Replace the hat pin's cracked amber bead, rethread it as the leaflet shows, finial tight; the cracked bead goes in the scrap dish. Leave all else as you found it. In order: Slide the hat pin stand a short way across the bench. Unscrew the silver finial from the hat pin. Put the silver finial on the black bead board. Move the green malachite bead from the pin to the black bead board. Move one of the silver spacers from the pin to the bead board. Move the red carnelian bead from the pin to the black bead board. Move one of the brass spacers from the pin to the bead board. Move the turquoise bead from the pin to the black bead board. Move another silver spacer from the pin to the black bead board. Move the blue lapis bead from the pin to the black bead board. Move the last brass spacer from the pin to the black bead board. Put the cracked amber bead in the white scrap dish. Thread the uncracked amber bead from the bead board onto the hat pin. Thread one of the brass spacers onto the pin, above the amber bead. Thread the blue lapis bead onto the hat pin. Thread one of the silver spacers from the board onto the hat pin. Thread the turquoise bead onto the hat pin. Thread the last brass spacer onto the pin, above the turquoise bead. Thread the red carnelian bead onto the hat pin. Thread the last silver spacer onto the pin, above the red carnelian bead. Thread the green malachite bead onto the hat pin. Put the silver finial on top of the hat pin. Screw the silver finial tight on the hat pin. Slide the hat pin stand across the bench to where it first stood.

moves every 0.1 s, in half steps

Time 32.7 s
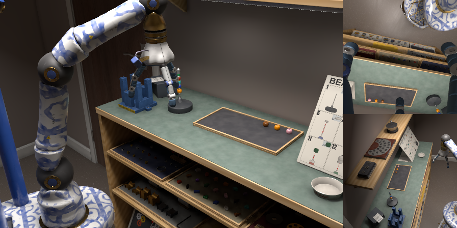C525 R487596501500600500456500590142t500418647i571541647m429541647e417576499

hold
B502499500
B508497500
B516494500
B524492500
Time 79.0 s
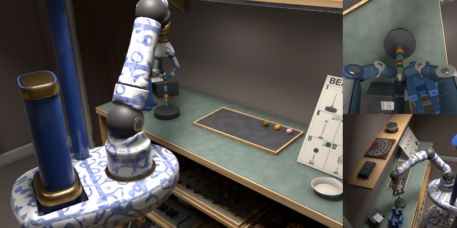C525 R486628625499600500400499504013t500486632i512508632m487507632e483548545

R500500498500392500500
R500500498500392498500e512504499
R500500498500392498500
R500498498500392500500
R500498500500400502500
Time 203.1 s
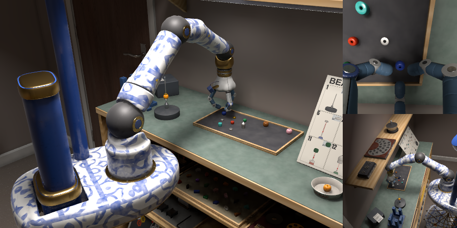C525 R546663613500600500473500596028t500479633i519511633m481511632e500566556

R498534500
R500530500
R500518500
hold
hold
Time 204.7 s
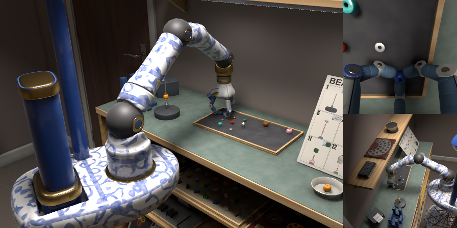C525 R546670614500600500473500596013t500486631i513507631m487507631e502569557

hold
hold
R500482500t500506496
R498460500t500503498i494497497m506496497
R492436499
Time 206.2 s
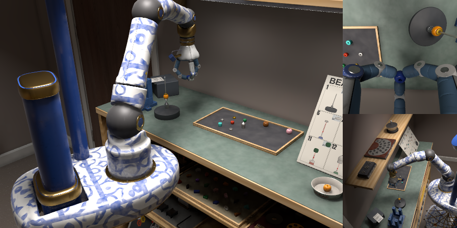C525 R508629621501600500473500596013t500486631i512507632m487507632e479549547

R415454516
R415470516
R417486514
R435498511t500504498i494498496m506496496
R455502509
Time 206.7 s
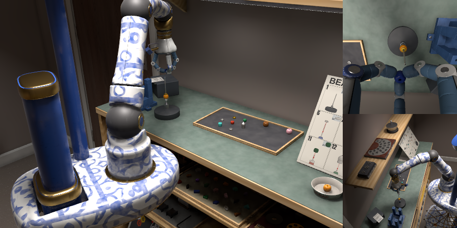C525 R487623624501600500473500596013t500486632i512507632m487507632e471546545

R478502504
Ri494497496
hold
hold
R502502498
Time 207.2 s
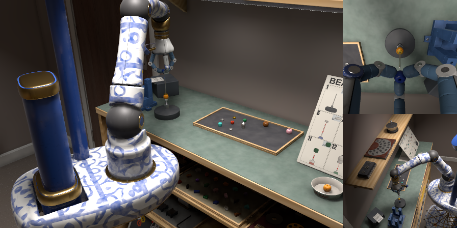C525 R485624624500600500473500596013t500486632i513507632m487507632e471546546

R502506498
R500508498
R500510500
R500508500
R500508498
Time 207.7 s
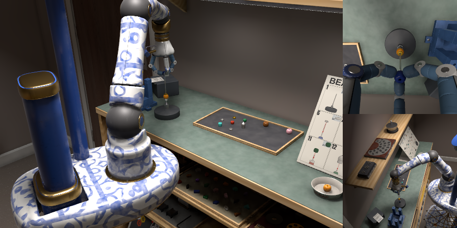C525 R486626624500600500473500596013t500486632i513507632m487507632e471547546

R500508498
R500508500
R500510500
R500510500
R500506500
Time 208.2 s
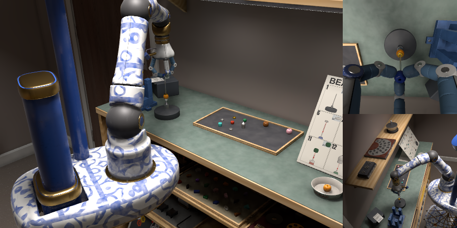C525 R486629624500600500473500596013t500486632i513507632m487507632e471547546

hold
hold
hold
R500520498
R500540498e495506512
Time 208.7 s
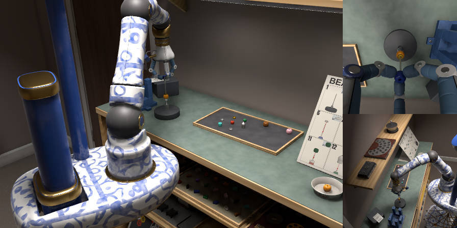C525 R486632624500600500473500596013t500486632i513507632m486507632e471547547

R500554500i493496496m508496495
R500562498t500505497i492496495m509496494
R500556498t500506496i491495494m510495493
R500542498
R500522498
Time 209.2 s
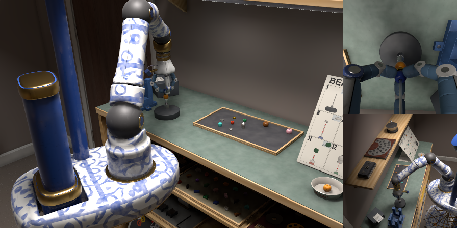C525 R486646624500600500473500596013t500486631i513507632m487507631e471550551

hold
hold
R500500498t500504498i493496496m507496496
R500502498t500501500i497499499m503498499
Rt500499500i501500500m499500500
Rt500499500i501501500m499500500
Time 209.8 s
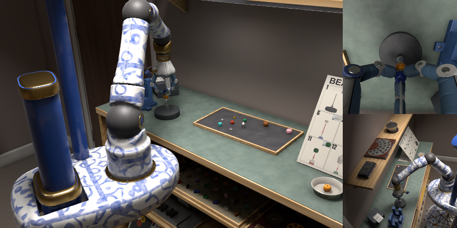C525 R486647624500600500473500596015t500485632i514508632m486508632e471550551

R500498500t500498499i501501499m499501499
R500494500t500497499i502501499m498501499
R500480500t500495500i504502500m496502500
R500462500t500495501
R500442500i503502501
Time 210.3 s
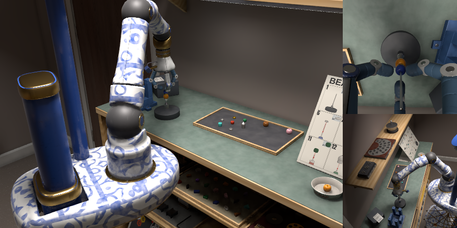C525 R486640624500600500473500596025t500480632i518510632m482510632e471549550

R500428500
R500432500
R504444498
R529464490
R554484480
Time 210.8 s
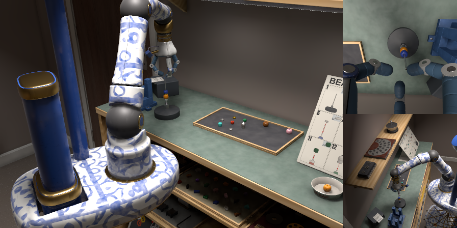C525 R490626623500600500473500596027t500479632i519511632m481511632e471546545

R574506471
R583522466
R581536466
R579544466
R579546468
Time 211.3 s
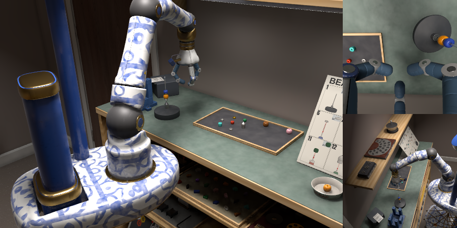C525 R512634614500600500473500596027t500479632i519511632m481511632e478547543

R577546467
R577546467
R579546466
R579548466
R575550467500500500500
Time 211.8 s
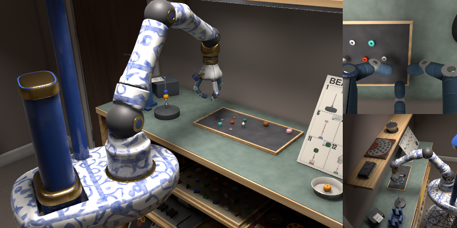C525 R532646605500600500473500596027t500479632i519511632m481511632e489551545

R564558473
R550562480e529526518
R529554488
R510538495
R502520498
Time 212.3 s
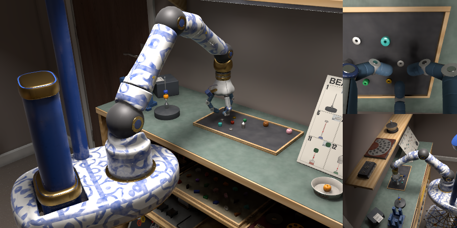C525 R543662600499600500473500596027t500479632i519511632m481511632e497557548

hold
hold
hold
R498514500t500501500i499499500m501499500
R498530502t500503499i497498498m503499499
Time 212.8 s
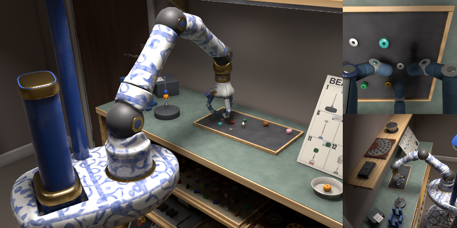C525 R543664601500600500473500596026t500479632i518510632m482510632e497558549

R498534502t500501500i499499500m501500500
R500532500t500502500i497498499m503499499
R500518500t500500501i500501501m500500501
hold
Ri501501501
Rt500499500
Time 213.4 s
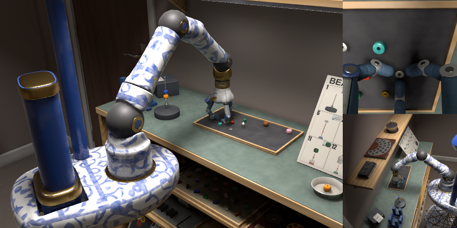C525 R543670601500600500473500596023t500481632i517510632m483510632e499561551

Rt500502500i498499500m502499500
Rt500505500i496497500m504498500
hold
Rt500504500i496497500m504497500
Rt500504500i496498500m504497500
Rt500504500i496498500m504497500
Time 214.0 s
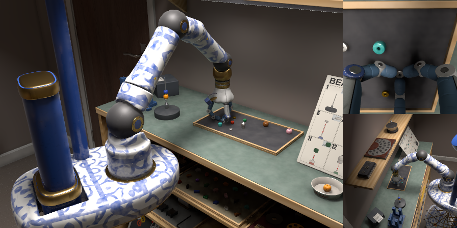C525 R543670601500600500473500596011t500487633i512507633m488507633e499561551

Rt500502500i496498500m504498500
Rt500501499i498499498m502499498
Rt500502497i495497496m504498496
hold
Rt500502498i496498497
Rt500503499m505498497
Ri495497497
Rt500504498i494497496m506497496
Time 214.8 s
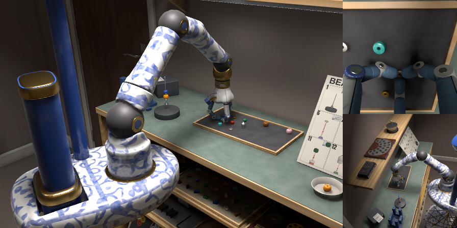C525 R543670601500600500473500596009t500488632i511506632m489506632e499560551

hold
R500498500
R500482500
R498462500
R492436503
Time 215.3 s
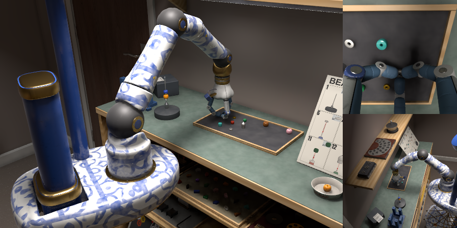C525 R542664601500600500473500596009t500488632i511506632m489506632e498559549

R481420509
R461420515
R442430524
R432440529
R426444531
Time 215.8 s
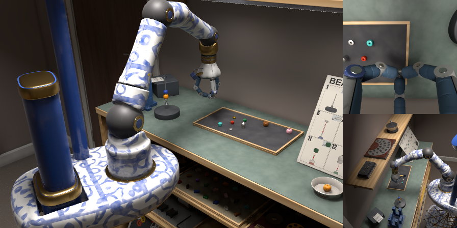C525 R528644607500600500473500596009t500488632i511506632m489506632e487550545

R424446531
R423446533
R423448533
R426448531
R423450533
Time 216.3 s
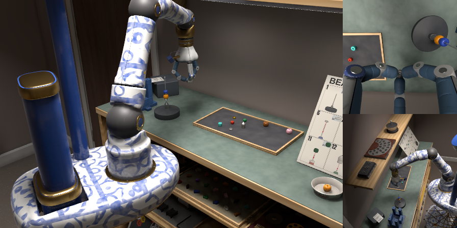C525 R507629616500600500473500596009t500488632i511506632m489506632e478546543

R421456534
R419470534
R421486532500500500500
R438498526
R459504517
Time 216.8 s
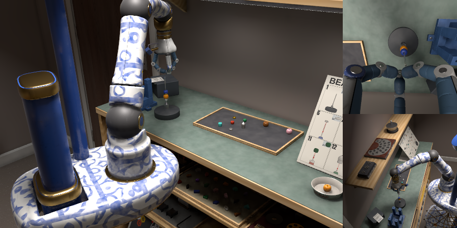C525 R487624624500600500473500596009t500488632i511506632m489506632e471546545

R479504509
hold
hold
hold
hold
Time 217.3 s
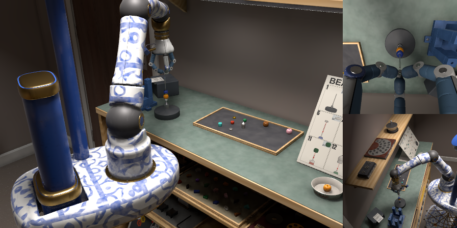C525 R485624625500600500473500596009t500488632i511506632m489506632e470546546

R500506498
R500510498
R500510500
R500510500
R500510500
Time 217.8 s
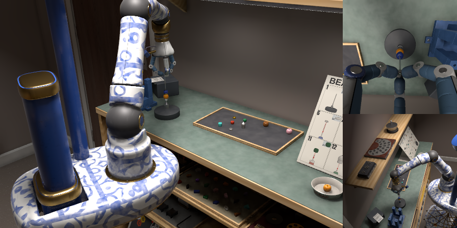C525 R485627624500600500473500596009t500488632i511506632m489506632e471547546

R500510500
R500510500
R500508498
R500504498
hold
Ri495496496
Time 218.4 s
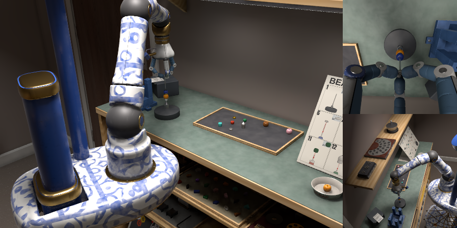C525 R486629624500600500473500596009t500488632i510506632m489506632e471547547

hold
R500508498
R500522498
R500536500
R500548500
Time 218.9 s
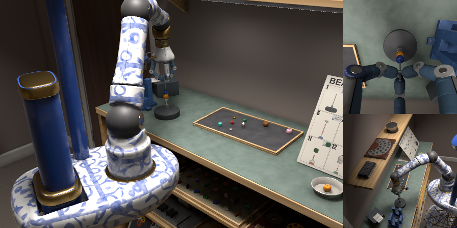C525 R486633624500600500473500596009t500488632i511506632m489506632e471548548

R500548498
R500538498
R500524498
R500510498
R500502498
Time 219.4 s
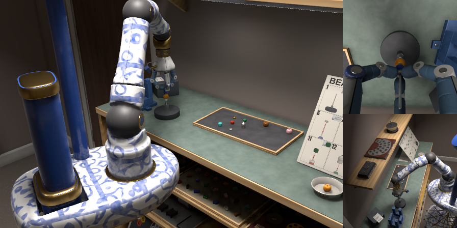C525 R486642625500600500473500596009t500488632i511506632m489506632e472549550

hold
hold
Rt500502499i497498498m503498498
R500502500t500501500i499500500m501500500
Rt500499500i501500500m499500500
Rt500498500i502501500m498501500
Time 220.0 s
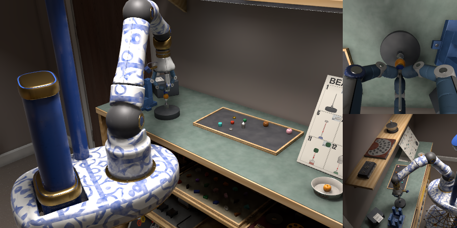C525 R486643625500600500473500596009t500488632i511506632m489506632e472549550

R500498498t500497500i503501500m497502500
R500494498t500496500i503502500m497502500
R500482500t500494500i505503500m495503500
R500470502
R500454500
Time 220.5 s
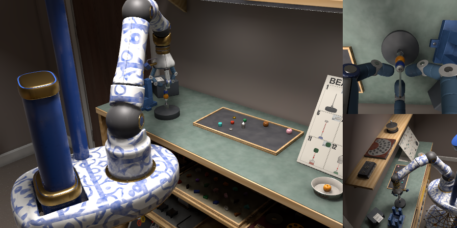C525 R486638624500600500473500596022t500481632i516509632m483510632e472548549

R500444500i502501500
R500446500e489492489
R504454498
R523470486
R546484469
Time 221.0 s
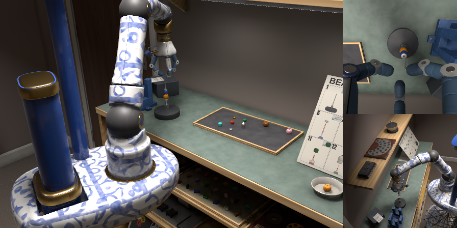C525 R489626622500600500473500596024t500480632i518510632m482510632e470546545

R563504456
R574522449
R578536445
R578542447
R574544449
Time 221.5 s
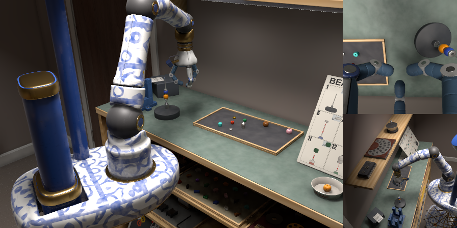C525 R510634608500600500473500596024t500480632i518510632m482510632e476544539

R572546449
R574546447
R574546449
R574546449
R572548451
